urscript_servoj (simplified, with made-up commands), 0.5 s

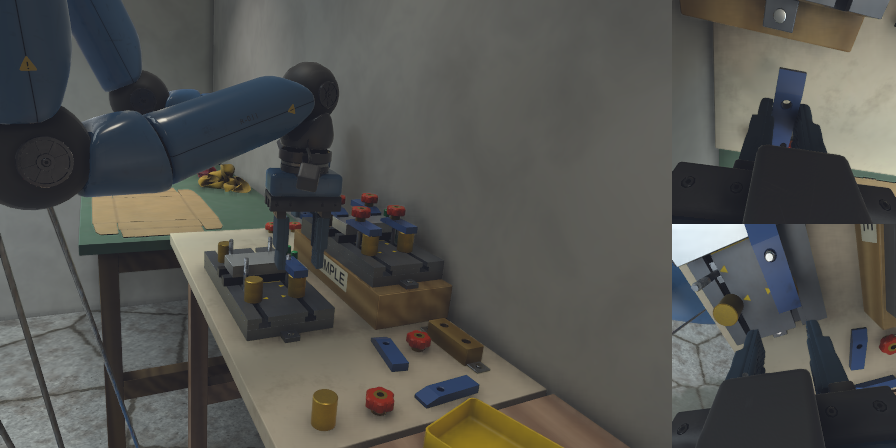R joints -17 -3 112 0 -109 -63, 398 -117 815, 0 0 -100, 99 -17 0, 42. L joints 1 18 81 0 -98 -90, 549 223 790, 0 0 -100, -100 -1 0, 22. Torso joints 671. Base. Camera 141 -702 1046, 45 85 -27, 89 -45 8
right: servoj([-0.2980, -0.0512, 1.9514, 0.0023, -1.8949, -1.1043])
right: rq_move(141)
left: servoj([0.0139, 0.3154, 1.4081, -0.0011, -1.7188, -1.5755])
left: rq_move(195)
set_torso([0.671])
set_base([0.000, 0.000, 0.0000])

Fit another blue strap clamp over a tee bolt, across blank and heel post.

right: servoj([0.1148, -0.1731, 2.0708, -0.0030, -1.8994, -1.1262])
left: servoj([-0.1247, 0.1110, 1.8014, -0.0060, -1.9160, -1.4459])
left: rq_move(255)
set_base([0.000, 0.000, 0.0001])
